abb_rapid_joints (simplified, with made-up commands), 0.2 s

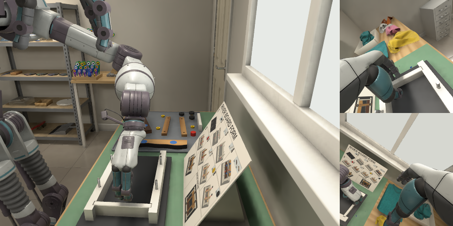R joints 74 94 -43 125 -96 75 -146, 497 -462 532, 0 0 -100, 100 0 0, 119, tips 21 -14 152, 30 130 154, 6 130 155. L joints 74 8 -92 85 73 -47 -12, 539 -300 100, 0 1 -100, -4 100 1, 33, tips 21 -32 153, 33 -85 155, 9 -85 154. Torso joints 560. Base. Camera 699 -873 561, -5 93 -36, 100 5 -1
T_ROB_R: MoveAbsJ [73.7,94.1,-43.2,125.4,-96.0,75.4,-146.1], v10, fine, tool0;
T_ROB_R: g_MoveTo 119.0;
T_ROB_R: Set_thumb [21.3,-13.6,151.9];
T_ROB_R: Set_index [29.9,129.6,153.6];
T_ROB_R: Set_middle [5.7,130.3,154.5];
T_ROB_L: MoveAbsJ [73.9,7.6,-91.6,85.3,72.6,-47.2,-11.6], v10, fine, tool0;
T_ROB_L: g_MoveTo 32.8;
T_ROB_L: Set_thumb [20.8,-31.6,152.9];
T_ROB_L: Set_index [33.5,-84.7,154.9];
T_ROB_L: Set_middle [9.1,-84.9,154.4];
Set_torso [559.9];
Set_base [0.0,0.0,0.0];

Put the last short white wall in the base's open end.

T_ROB_R: MoveAbsJ [73.8,94.1,-43.1,125.5,-96.0,75.5,-146.1], v10, fine, tool0;
T_ROB_R: Set_thumb [21.2,-13.5,151.9];
T_ROB_L: MoveAbsJ [75.1,13.5,-91.3,90.3,69.4,-47.0,-4.0], v300, fine, tool0;
T_ROB_L: g_MoveTo 33.3;
T_ROB_L: Set_thumb [20.9,-31.6,153.0];
T_ROB_L: Set_index [33.4,-84.4,154.9];
T_ROB_L: Set_middle [9.0,-84.6,154.4];
Set_base [-0.1,0.2,0.0];
